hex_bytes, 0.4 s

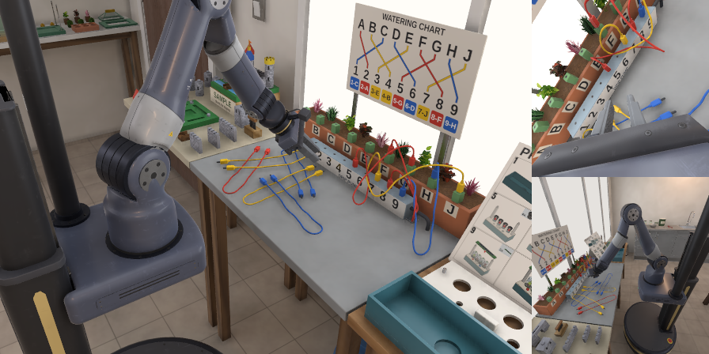R 142 608 1107, 69 72 12, -10 26 -96, 26. Base. Camera 1532, 1 53 85, 100 -1 0

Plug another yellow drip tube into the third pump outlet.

66C79A7EDA387E12A1C3F800800800
